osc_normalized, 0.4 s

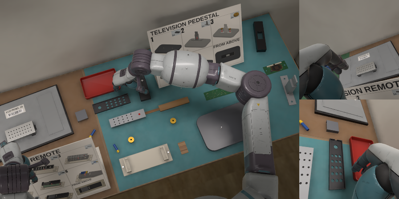R 837 -183 78, -17 -15 -97, 73 64 -23, 83, tips 21 -14 152, 22 126 154, 8 54 93. L 741 330 336, 0 0 -100, -100 0 0, 119, tips 21 14 152, 30 -130 154, 6 -130 154. Base. Camera 156 164 1757, 32 -21 -92, -61 -79 -3

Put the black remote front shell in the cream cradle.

[0.011, 0.001, -0.052, -0.001, 0.009, 0.005, -0.41, 0.000, 0.000, 0.000, 0.000, 0.000, 0.000, 0.000, 0.000, 0.000, 0.000, 0.000, 0.000, 0.000, 0.000, 0.000, -1.00, 0.000, 0.000, 0.000, 0.000, 0.000, 0.000, 0.000, 0.000, 0.000, 0.000, 0.000, 0.000]
